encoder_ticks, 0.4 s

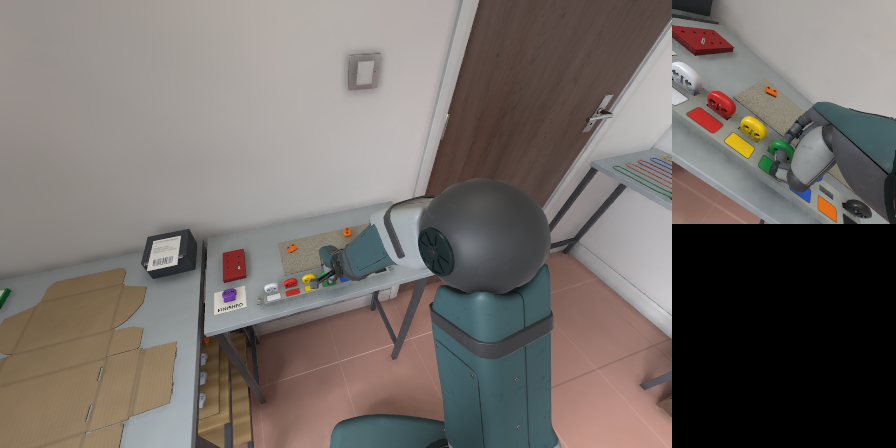R joints -30 22 127 -10 7, 487 269 27, 3 10 -99, 91 41 7, 2, tips 18 34 106, 18 57 108, 7 45 62. Torso joints 507. Base. Head 7 44. Camera 21 183 683, 72 9 -69, 12 -99 0
1707,2300,3496,1929,2130,2,18,34,106,18,57,108,7,45,62,507,0,0,2048,2129,2548

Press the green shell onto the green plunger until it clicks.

1707,2300,3494,1933,2129,0,18,39,104,19,51,105,7,45,63,507,0,0,2048,2130,2548
